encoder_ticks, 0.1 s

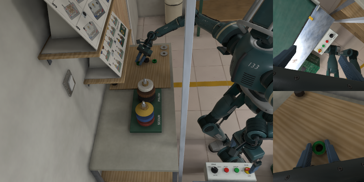R joints 69 83 -95 67 -35 37 -69, 496 -585 827, 66 25 -71, 35 -94 0, 33. L joints -15 108 24 120 110 -89 36, 349 361 1012, 0 0 -100, 0 -100 0, 110. Torso joints 346. Base. Camera 781 654 1906, -13 -66 -74, -94 31 -12
2834,2990,964,2808,1648,2469,1260,33,1882,3282,2327,3410,3299,1037,2455,110,346,0,0,2048

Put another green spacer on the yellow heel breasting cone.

2853,3002,966,2834,1610,2468,1299,0,1883,3280,2326,3410,3298,1036,2455,110,346,0,0,2048
